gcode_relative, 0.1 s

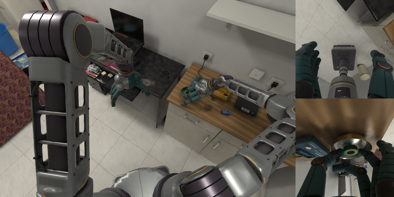R 738 -523 844, 45 28 -85, -51 86 1, 55, tips 0 -18 232, 37 130 229, 0 66 235, -37 -30 182. L 652 -20 1039, 0 0 -100, 0 -100 0, 202, tips 0 120 232, 37 -117 234, 0 -117 234, -37 -117 234. Camera 46 -19 1911, 54 -11 -83, -20 -98 0

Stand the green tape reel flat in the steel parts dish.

T1 G91 G1 X0.0 Y0.0 Z0.0 A0.0 B0.0 C0.0 S62.6
T1 M100 (thumb) 0.0 1.0 -1.0
T1 M100 (middle) 0.0 3.0 0.0
